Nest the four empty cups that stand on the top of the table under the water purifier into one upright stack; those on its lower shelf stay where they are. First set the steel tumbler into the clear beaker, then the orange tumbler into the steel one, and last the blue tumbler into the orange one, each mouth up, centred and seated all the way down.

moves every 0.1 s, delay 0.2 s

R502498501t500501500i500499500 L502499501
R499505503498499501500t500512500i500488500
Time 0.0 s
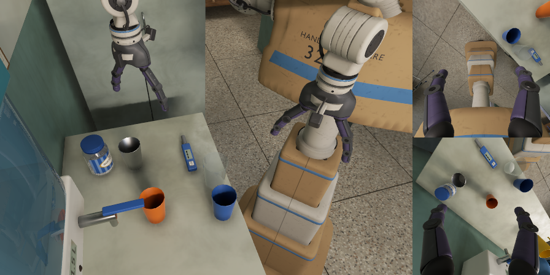C547 R459609379500600500587500450126t500426646i500574647e469522432 L552610342500600500413500550126t500575646i500426647e603525323

R495516507495499503500
R490527512492498504500t500511499i500489499
R486536516489497505500t500507499i500490499
R484540517488496506500t500506500i500496500
R484540517488496506500t500505500i500495500
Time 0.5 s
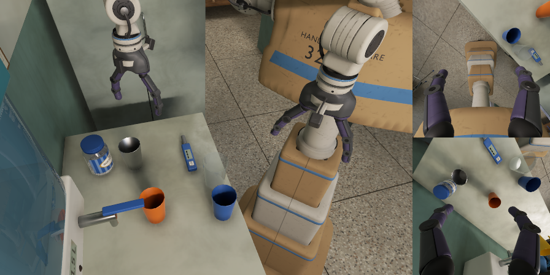C547 R454620384495599489588499453102t500440646i500559647e464532442 L552610342500600500413500550126t500575646i500426647e602525323

R487535515489497506500t500500501i500493501
R491527511492498505500t500510502i500474500
R493522509494499504500t500502500i500499500
R494521507494498504500t500500499
R493528508492497504500t500497498e520593523
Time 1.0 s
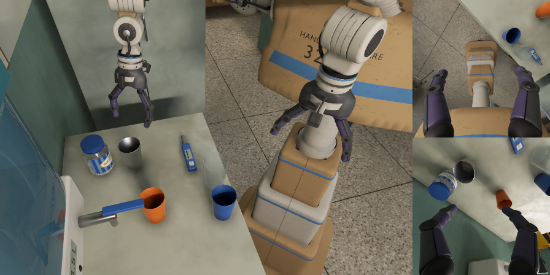C547 R447637390489596472591498458079t500447647i500543647e460554459 L552610342500600500413500550126t500575646i500426647e603525323

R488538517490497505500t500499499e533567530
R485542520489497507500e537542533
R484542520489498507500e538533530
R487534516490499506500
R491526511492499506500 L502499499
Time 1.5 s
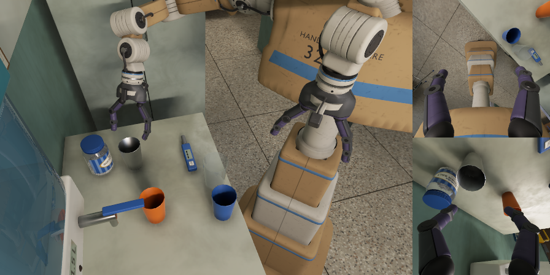C547 R440656395485588455593498464090t500446646i500553647e473592473 L552610342500600500413500550126t500575646i500426647e603525323

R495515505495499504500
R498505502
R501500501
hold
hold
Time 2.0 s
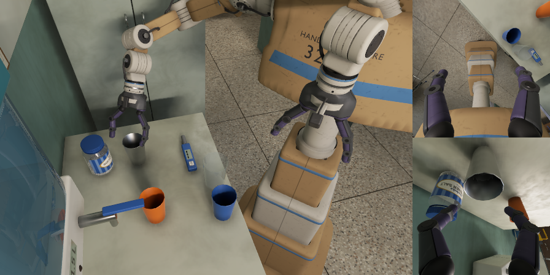C547 R436667399481582446594500466090t500446646i500553647e484602479 L552610342500600500413500550126t500575646i500426647e603525323

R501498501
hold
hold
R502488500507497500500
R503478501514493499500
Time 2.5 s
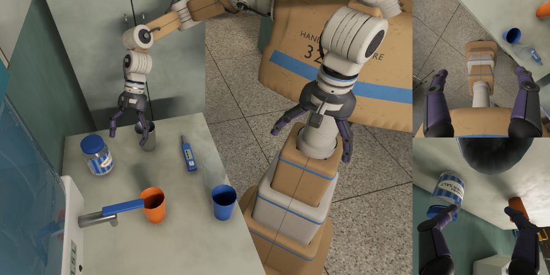C547 R436667399480582446594500466090t500446646i500553647e484602479 L552610342500600500413500550126t500575646i500426647e603525323

R505473505519490498500
R507471511523489498500e459444476
R510475519525488498500e464440473
R513484524526488498500
R514495526526488498500
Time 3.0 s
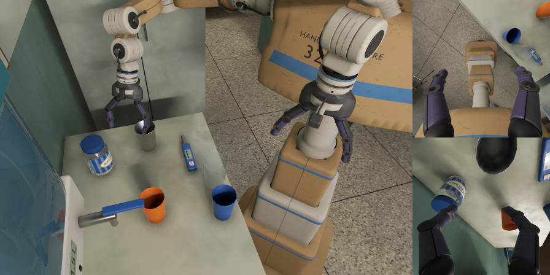C547 R439656403489595471598506482090t500446646i500553647e469585472 L552610342500600500413500550126t500575646i500426647e603525323

R514505526526488497500
R511515521525488497500
R509522514524488497500
R506522506519490498500e495495427
R504517501514492499500e501501440
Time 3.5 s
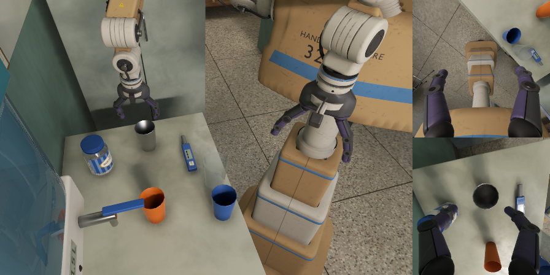C547 R445660417494598517600504507090t500446646i500553647e457555448 L552610342500600500413500550126t500575646i500426647e603525323

R503509501508496499500e503501462
Re502500485
hold
hold
hold
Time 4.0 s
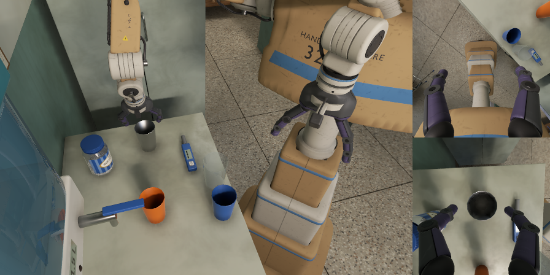C547 R446666418494594534599500517090t500446646i500553647e456554421 L552610342500600500413500550126t500575646i500426647e603525323

hold
hold
R502498500
R503497501
hold
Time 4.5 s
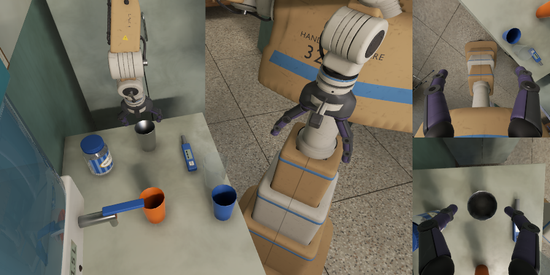C547 R446666418494594534599500517090t500446646i500553647e456553421 L552610342500600500413500550126t500575646i500426647e603525323

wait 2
L502500501
R502497501e501500499 L502502501e498505501
Re501501501 L502505501e498509500
Re501503502 L502507500e498512500
Re501504503 L501509500e498514500
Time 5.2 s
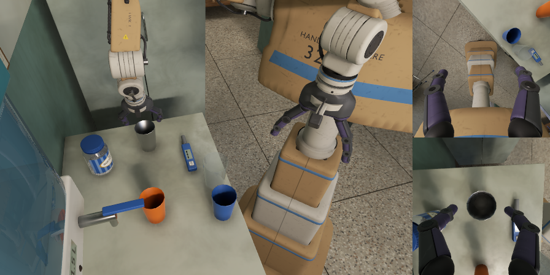C547 R446666418494594534599500517090t500446646i500553647e456553422 L552610342500600500413500550126t500575646i500426647e602526323

Re501505504 L502512501e498516500
R501497500e502506505 L502514501e498517500
Re502507505 L502517500e498520500
Re503507505 L502518501e498521500
Re503508505 L502519501e498522500
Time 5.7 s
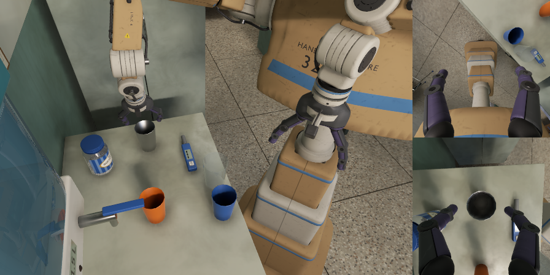C547 R446666418494594534599500517090t500446646i500553647e457555425 L552617342500600500413500550126t500575646i500426647e602534322

Re503509505 L502519501e498522500
Re503509505 L502519501e498523500
Re504510505 L502520500e498524500
Re504510505 L502520500e498524500
R502499501e504510505 L502519501e498522500
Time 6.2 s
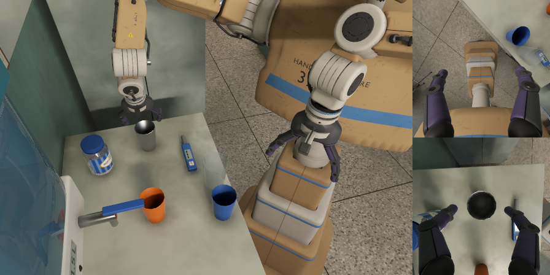C547 R446665418494594534599500517090t500446646i500553647e459560430 L552630342500600500413500550126t500575646i500426647e602548321

Re504509504 L502518501e498521500
Re504509503 L501516500e498520500
Re503508502 L501514500e498518500
Re503507501 L502513501e498515500
Re502505500 L502510501e498512500
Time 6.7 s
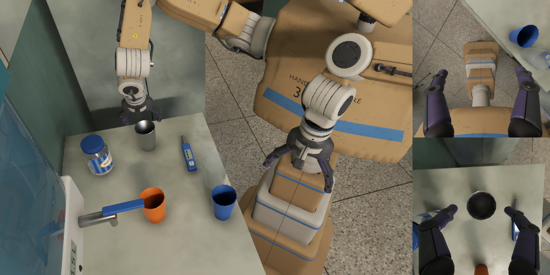C547 R446666418494594534599500517090t500446646i500553647e461564433 L552639342500600500413500550126t500575646i500426647e601557321

Re502504499 L502507500e498510500
L502504500e498508500
L502502501
hold
hold
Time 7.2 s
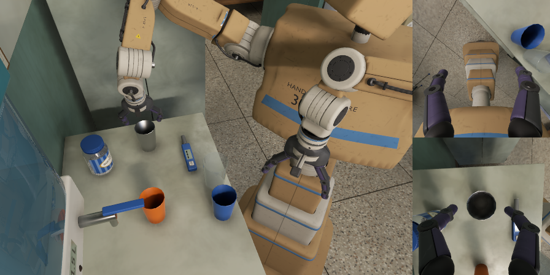C547 R446666418494594534599500517090t500446646i500553647e463567435 L552645342500600500413500550126t500575646i500426647e601564320

hold
R501501502493500499500e501501517
R500502504486500498500e503503538
R500502506482500497500e504512552
R501503505480499497500e506521558
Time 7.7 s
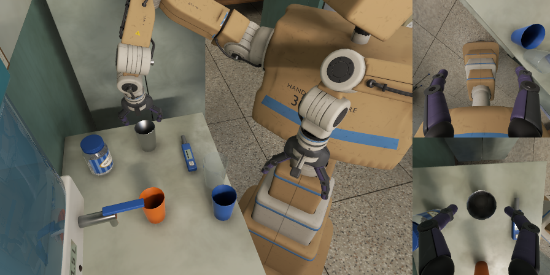C547 R446666418496597524599500517090t500446646i500553647e464567443 L552645342500600500413500550126t500575646i500426647e601564320

R502505504479499497500e512517552 L501499500
R502505502479500496500e518507544
R501504503478500496500
R501504505479500497500t500509501i500495500
R501505505479500497500t500515501i500488500
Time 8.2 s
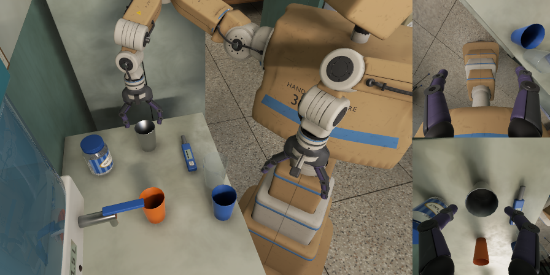C547 R446669419502599489598500518090t500446646i500553647e469573466 L552645342500600500413500550126t500575646i500426647e601564320

R501506505481500497500t500513500
R500509503487500498500t500506500i500488500
R501510502t500502500i500495500
R502506501t500491500i500499500
Rt500496500i500494500
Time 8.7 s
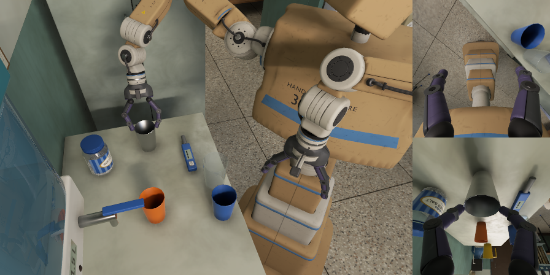C547 R446674420507591459598500518067t500459646i500542647e477575478 L552645342500600500413500550126t500575646i500426647e601564320

R502500501t500500499i500488499
Rt500509499i500483498
hold
R501498500t500511499i500486497
hold
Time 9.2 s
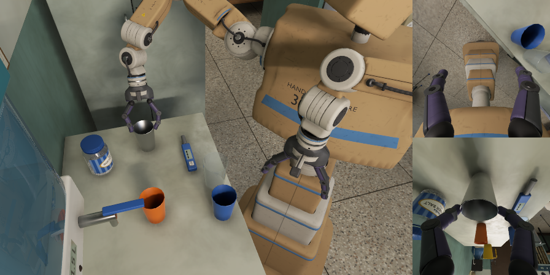C547 R446675420507591459598501518064t500455646i500536647e477576478 L552645342500600500413500550126t500575646i500426647e601564320

hold
R505485498499496500500i500486498
R510471495499491500500
R520465488500485500500
R530466481500480500500
R536469476500477500500
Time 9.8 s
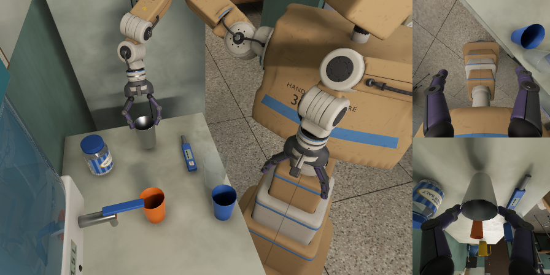C547 R449667418511590459596501527064t500456646i500536646e478573478 L552645342500600500413500550126t500575646i500426647e601564320

R539473475500477499500
R540476474500477499500
R541477473500477499500
R542479473500477499500
R543480472499477499500
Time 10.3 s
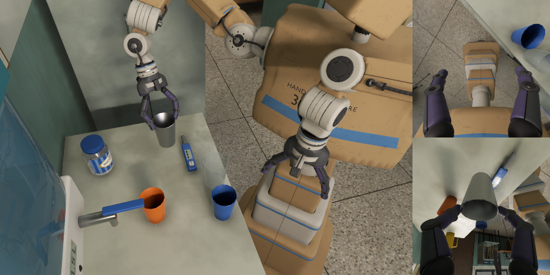C547 R471651403528591469573500568064t500456646i500537646e477566472 L552645342500600500413500550126t500575646i500426647e601564320

R543482471499478499500
R544484471499478499500e490485463
R543487471499478499500
R543490471499478499500
R535498477499482499500
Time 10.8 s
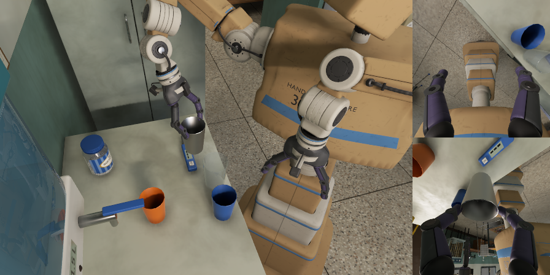C547 R492643389538591483542500591064t500456646i500537646e472561459 L552645342500600500413500550126t500575646i500426647e601564320

R525505484499487499500
R514504491499492498500
R505500497
hold
R502499500499501500500
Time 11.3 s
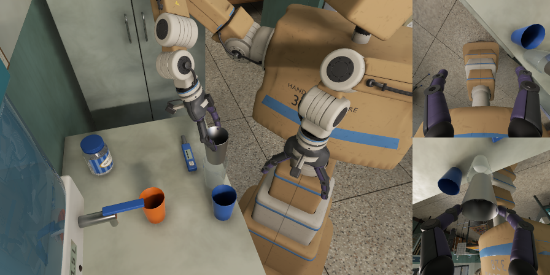C547 R506644380542591493517499599064t500456646i500537646e472554438 L552645342500600500413500550126t500575646i500426647e601564321

R502499500
hold
R501500500
R502510500
R503522499
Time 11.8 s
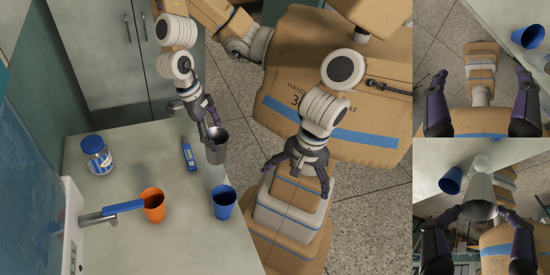C547 R506644380542590492518500598064t500456646i500537646e472554439 L552645342500600500413500550126t500575646i500426647e601564320

R502531499
R501535500
R501535501
R501531501499500501500
R501522500
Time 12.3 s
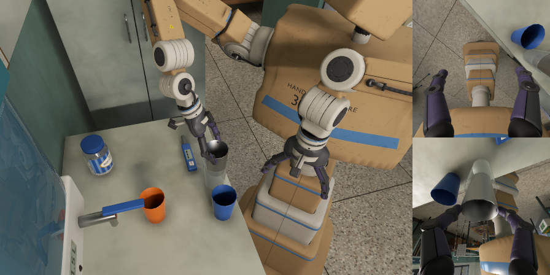C547 R506659380542590493518500598064t500456646i500537646e467559431 L552645342500600500413500550126t500575646i500426647e601564321

R501513501t500508500i500489498
R502505501t500503500i500496500
Rt500499500i500501500
Rt500497500i500503500
Rt500495500i500505500
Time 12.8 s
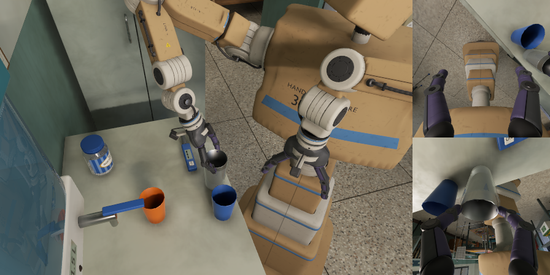C547 R506668380542590492518500598066t500455646i500537646e464565424 L552645342500600500413500550126t500575646i500426647e601564320

Rt500491500i500513500
Rt500495500i500511500
Rt500501500i500507500
Rt500503500
hold
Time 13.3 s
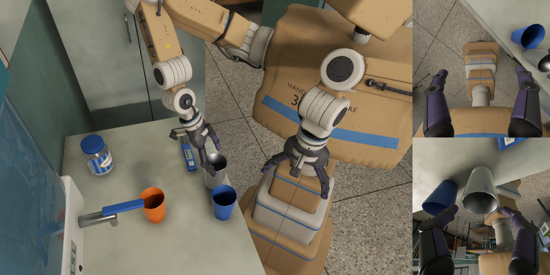C547 R506669380542591492518501598085t500447646i500549647e464565424 L552645342500600500413500550126t500575646i500426647e601564321

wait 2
R497493497500502500500t500496500i500504500
R490487493500505500500
R478489485500510500500
R466494478501515500500
R460497474501518500500
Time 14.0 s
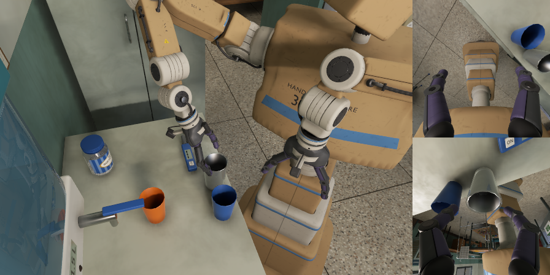C547 R502666377541590489523501597089t500447646i500552647e464564427 L552645342500600500413500550126t500575646i500426647e601564321

R458497472500519501500
R459497472500519501500
R459498472500519501500
R458499472500519501500
R461500473499519501500
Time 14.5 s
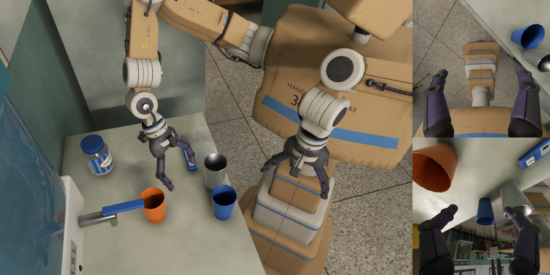C547 R477665360535591476558499582090t500446646i500553647e463568425 L552645342500600500413500550126t500575646i500426647e601564320

R468502477499516501500
R477504484499512501500
R489502491499507501500
R497499497
hold
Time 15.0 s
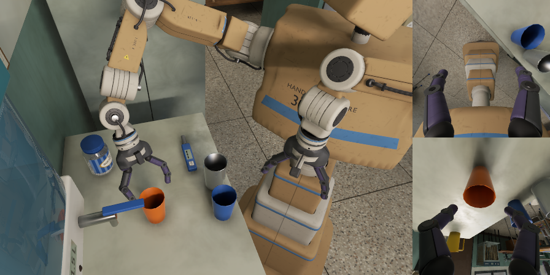C547 R461666350528591468576499565090t500446646i500553647e461572419 L552645342500600500413500550126t500575646i500426647e601564320

R502499501
hold
hold
R502509501t500509500i500494500
R503519501t500515500i500488500
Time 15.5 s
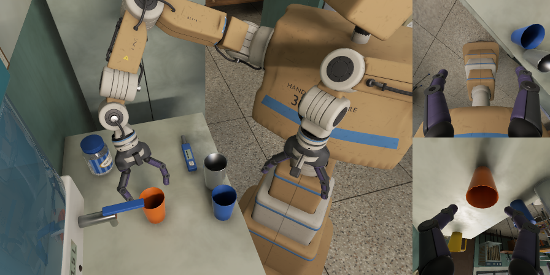C547 R460667349527591468577500564090t500446646i500553647e461572419 L552645342500600500413500550126t500575646i500426647e601564320

R502520501t500513500i500488500
R501514501t500506500i500488500
R502506501t500490500i500499500
R502501501t500494500i500495500
Rt500499500i500491499
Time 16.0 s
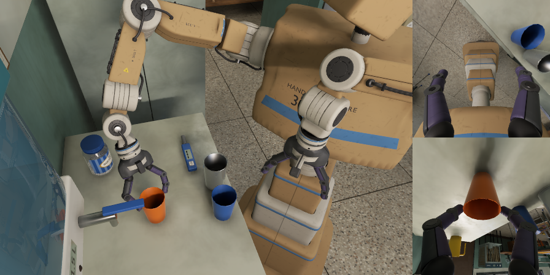C547 R461675349527591468577500564067t500458646i500542647e460577417 L552645342500600500413500550126t500575646i500426647e601564320

Rt500510499i500485498
Rt500511499i500486498
Rt500511499i500487498
Rt500511499i500486498
hold
R501496500
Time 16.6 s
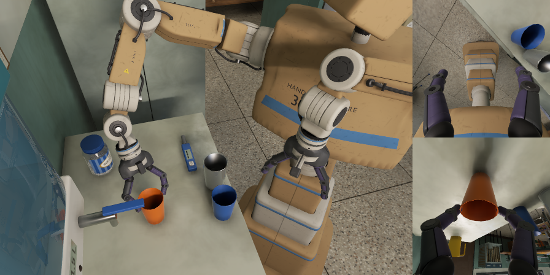C547 R461676350527591468577500564064t500455646i500537646e460577417 L552645342500600500413500550126t500575646i500426647e601564320

R502484501500497500500
R506470503500494500500
R514461509500490500500
R523458514501486500500
R530461519501485500500
R535465523501485500500
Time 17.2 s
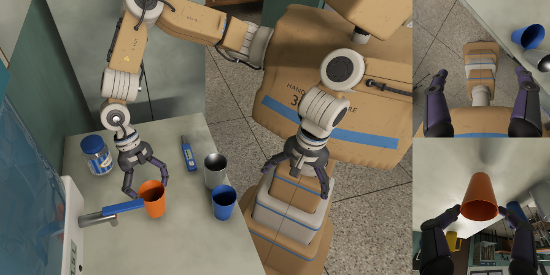C547 R463665351530590470571500571064t500456646i500537646e462570420 L552645342500600500413500550126t500575646i500426647e601564320

R539470525501484500500
R541474526501484499500
R542478527501484499500
R542482527500484499500
R544487528500484499500
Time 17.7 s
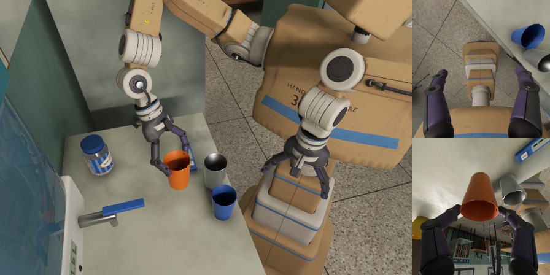C547 R482647363537591480548500588064t500456646i500537646e468558431 L552645342500600500413500550126t500575646i500426647e601564320

R543492527501485500500
R535500522501487500500
R525507515501490499500 L502499500
R513506508
R505502503500498499500
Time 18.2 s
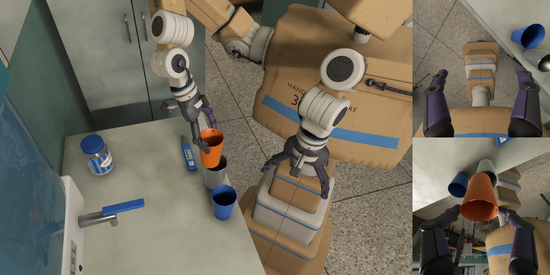C547 R503643378540591490522501598064t500456646i500537646e473553438 L552645342500600500413500550126t500575646i500426647e601564320

hold
R501498501
R501500501
R501512501
R501525501
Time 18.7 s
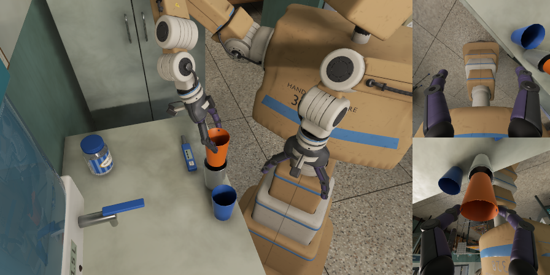C547 R506645380542591492517500598064t500456646i500537646e472554437 L552645342500600500413500550126t500575646i500426647e601564320

R501531501
R501532500
R501523501
R502514501t500508500i500489499
R502505501t500503500i500496500
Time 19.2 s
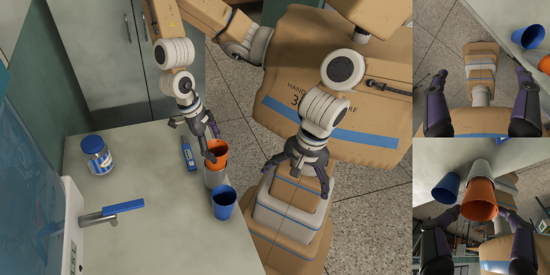C547 R506660380542590493517500599064t500456646i500537646e467560428 L552645342500600500413500550126t500575646i500426647e601564320

Rt500499500i500501500
Rt500497500i500503500
Rt500495500i500505500
Rt500492500i500512500
Rt500496500i500510500
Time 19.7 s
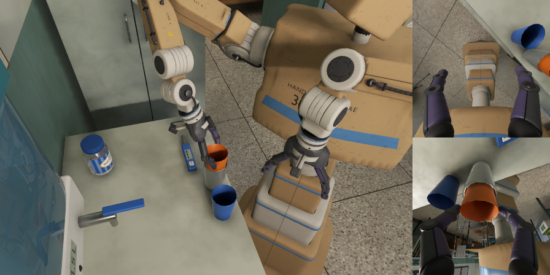C547 R506662380542590493517500598070t500453646i500540646e466561428 L552645342500600500413500550126t500575646i500426647e601564320

Rt500500501i500506500
Rt500502500
Rt500502500
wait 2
R502488499500502500500t500496500i500505500
R503477495500505500500
